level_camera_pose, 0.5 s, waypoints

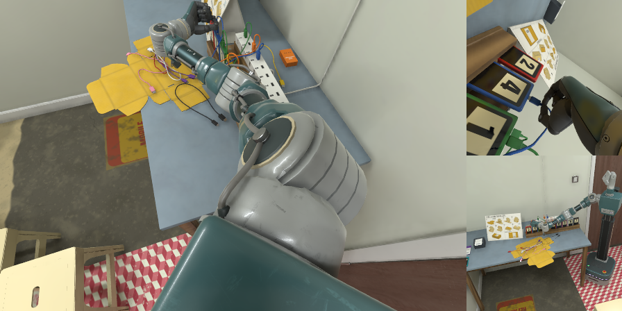R -49 433 752, 96 10 27, -26 -3 96, 0, tips 16 38 107, 19 51 108, 7 45 63, -10 43 56, -22 42 51. Base. Head -63 62. Camera 1425, 0 88 47, 100 0 0
R488608438596510527474497596000t500500500i500500500m500500500r500500500l500500500 B500500500 E500500

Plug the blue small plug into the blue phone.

R488610438596510527474498596000t504518488i504483487l500500501
